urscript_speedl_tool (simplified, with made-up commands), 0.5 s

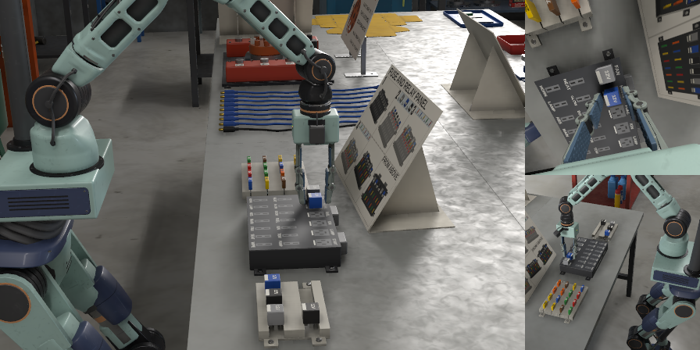R 96 682 1675, -1 100 0, 100 1 3, 43. Base. Camera 1558, -1 36 93, 100 3 0

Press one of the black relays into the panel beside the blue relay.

speedl(in_tool([0.000, 0.000, -0.032, 0.00, 0.00, 0.00]), a=5)
rq_move(174)
set_base([0.000, 0.000, 0.000])
